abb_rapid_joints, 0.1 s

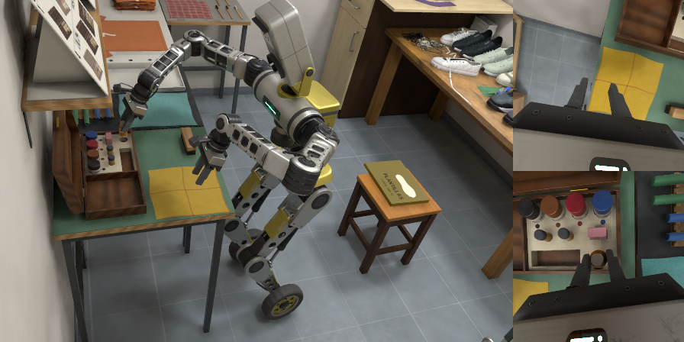R joints 95 63 -102 102 -109 61 44, 535 -320 892, 47 0 -88, 0 -100 0, 28. L joints 112 43 -100 123 -94 79 71, 420 121 985, 37 -6 -93, -17 -99 0, 38. Torso joints 353. Base. Camera 885 1103 1965, -43 -63 -65, -88 46 14
T_ROB_R: MoveAbsJ [94.9,63.3,-102.0,101.7,-108.8,60.9,44.3], vmax, fine, tool0;
T_ROB_R: g_MoveTo 28.4;
T_ROB_L: MoveAbsJ [112.4,43.0,-99.7,123.2,-94.1,78.6,71.3], vmax, fine, tool0;
T_ROB_L: g_MoveTo 38.4;
Set_torso [353.2];
Set_base [0.0,0.0,0.0];

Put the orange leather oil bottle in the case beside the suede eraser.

T_ROB_R: MoveAbsJ [92.6,63.2,-102.6,101.3,-111.0,58.5,45.3], vmax, fine, tool0;
T_ROB_R: g_MoveTo 23.5;
T_ROB_L: MoveAbsJ [112.4,43.1,-99.7,123.2,-94.1,78.6,71.3], vmax, fine, tool0;
